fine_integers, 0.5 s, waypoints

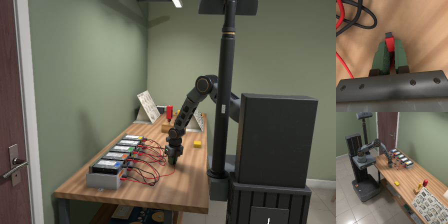R 356 382 15, 13 11 -99, 62 -78 0, 13. Base. Camera -1046 283 598, 98 9 -20, 10 -99 3
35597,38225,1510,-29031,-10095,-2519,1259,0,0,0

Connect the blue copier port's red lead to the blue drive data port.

35226,38051,2696,-29034,-10081,-2520,0,-1,1,1
